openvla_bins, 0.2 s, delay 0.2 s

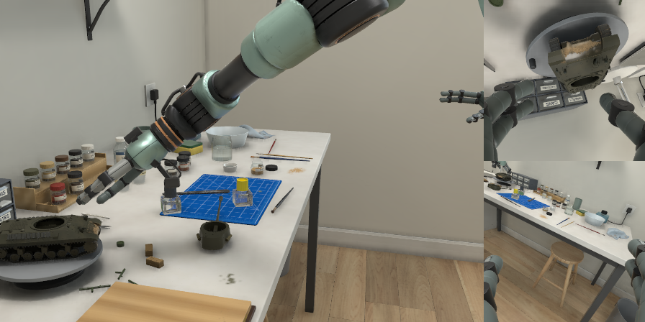R 672 -166 1506, -98 18 -11, -20 -57 79, 126, tips 0 -75 146, 12 74 147, -12 74 147. L -255 57 835, -77 64 -1, 2 2 -100, 69, tips 0 46 146, 12 -40 147, -12 -41 147. Camera 1162, 0 -96 -28

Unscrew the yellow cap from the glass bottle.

128 128 128 128 128 128 255 128 128 128 128 128 128 128 128 128 153 120 155 97 178 103 93 128 123 128 128 128 128 128 128 128
